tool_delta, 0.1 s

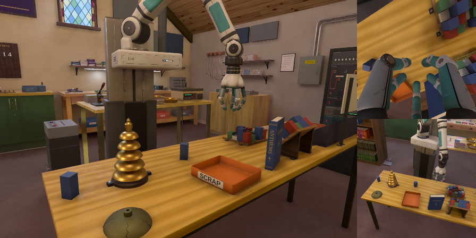R 241 130 976, 0 100 2, 73 1 -68, 47, tips 0 -32 146, 29 -9 147, 18 26 146, -18 26 146, -30 -10 146. Camera 1055, 0 19 98, 100 -2 0

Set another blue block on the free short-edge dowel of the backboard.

R447491493500499496500t500500500i500499500m500500500r500499500l501500500
